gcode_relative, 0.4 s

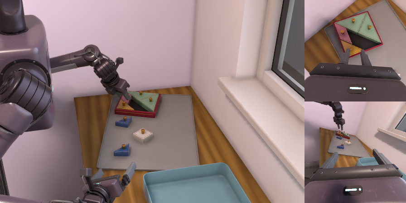R 296 -158 154, 54 84 -7, 78 -46 43, 110. L 432 398 100, 43 35 -83, 63 -77 0, 33. Base. Camera 137 -1140 959, 23 84 -49, 97 -26 1

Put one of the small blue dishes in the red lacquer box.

T1 G91 G1 X-0.2 Y-0.3 Z0.0
T2 G91 G1 X-21.4 Y-66.4 Z-5.0 A-0.1 B0.2 C-15.0 S33.3
